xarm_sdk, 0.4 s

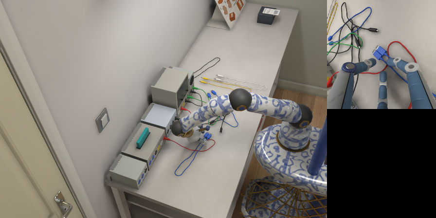R 500 108 858, -22 -59 -78, 1 80 -61, 30, tips 0 -22 147, 20 11 147, -18 16 147. Base. Camera 69 1230 2287, 35 -61 -71, -90 -43 -8
arm.set_servo_cartesian([500.0, 108.5, 858.1, -142.1, -9.6, 171.6])
arm.set_gripper_position(180)
arm.move_thumb(0.0, -22.5, 146.6)
arm.move_index(19.7, 11.3, 146.9)
arm.move_middle(-18.3, 15.7, 146.9)
base.move(0.0, 0.0, 0.0)

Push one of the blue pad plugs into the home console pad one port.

arm.set_servo_cartesian([497.8, 102.5, 864.0, -142.0, -0.2, 171.6])
arm.set_gripper_position(175)
arm.move_index(19.8, 11.3, 146.8)
arm.move_middle(-19.4, 11.2, 147.0)
